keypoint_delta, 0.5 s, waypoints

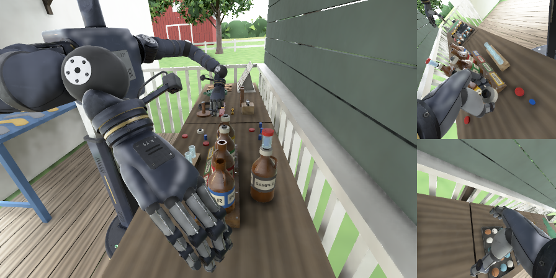R -51 235 192, 0 100 0, 76 0 -65, 96, tips 15 -26 115, 21 120 115, 4 120 116, -13 121 113, -28 116 93. L 14 385 1001, 1 100 0, 28 -1 96, 35, tips 15 -22 124, 24 -72 125, 6 -71 125, -10 -43 56, -22 -42 51. Base. Camera 583, -3 48 88, 100 6 0

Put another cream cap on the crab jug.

R500500500t500500500i500500500m500500500r500500500l500501499 L505409338474500488520499514t501478495i498511497m500512496r500500500l501501500 B500500500
